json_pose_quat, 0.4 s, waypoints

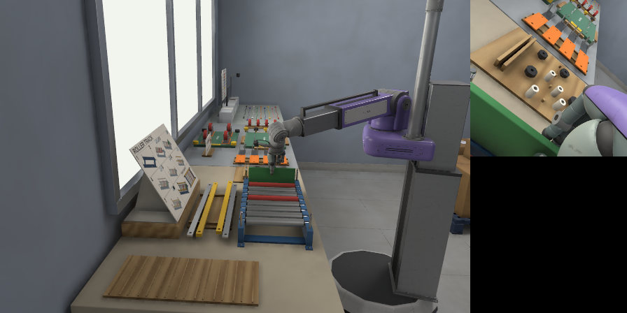R 534 354 112, -1 2 -100, 21 -98 -2, 3, tips 15 37 122, 24 55 121, 7 56 122, -8 28 65, -17 31 57. Base. Camera 240 1822 633, 29 -91 -29, -95 -31 1
{"arm": {"position": [0.534, 0.354, 0.112], "rotation": [0.012, -0.994, -0.105, 0.005], "gripper": 0.003, "thumb": [0.015, 0.037, 0.122], "index": [0.024, 0.055, 0.121], "middle": [0.007, 0.056, 0.122], "ring": [-0.008, 0.028, 0.065], "little": [-0.017, 0.031, 0.057]}, "base": [0.000, 0.000, 0.000]}

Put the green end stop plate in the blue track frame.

{"arm": {"position": [0.533, 0.354, 0.108], "rotation": [0.012, -0.994, -0.105, 0.004], "gripper": 0.000, "thumb": [0.017, 0.055, 0.114], "index": [0.022, 0.047, 0.119], "middle": [0.005, 0.046, 0.118], "ring": [-0.008, 0.028, 0.064], "little": [-0.016, 0.030, 0.058]}}
